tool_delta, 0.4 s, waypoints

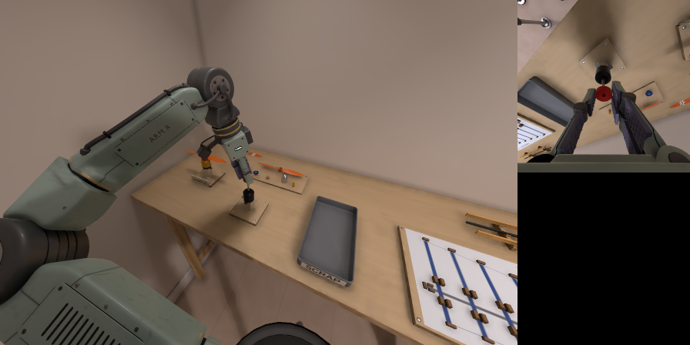R -37 309 392, 23 97 11, -44 0 90, 26. Base. Head 18 37. Camera 462, 0 61 80, 100 0 0

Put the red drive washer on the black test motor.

R502499510500500500492 B500500500
